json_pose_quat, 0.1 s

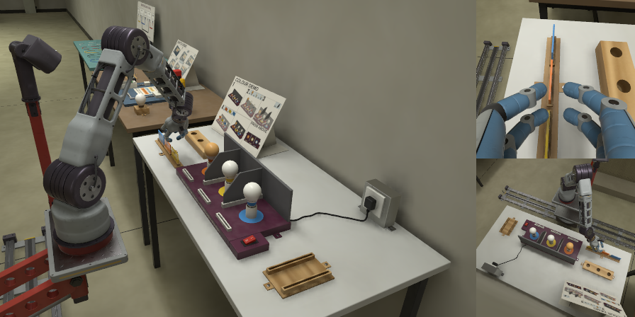R 728 465 114, 0 64 -77, 100 6 5, 19, tips 19 -18 146, 18 17 147, -18 17 146, -18 -17 146. Camera 277 -1055 807, 40 79 -46, 90 -44 2
{"arm": {"position": [0.728, 0.465, 0.114], "rotation": [0.228, -0.638, -0.692, -0.249], "gripper": 0.019, "thumb": [0.019, -0.018, 0.146], "index": [0.018, 0.017, 0.147], "middle": [-0.018, 0.017, 0.146], "ring": [-0.018, -0.017, 0.146]}}

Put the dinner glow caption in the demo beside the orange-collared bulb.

{"arm": {"position": [0.723, 0.478, 0.104], "rotation": [0.238, -0.663, -0.666, -0.245], "middle": [-0.018, 0.018, 0.146]}}
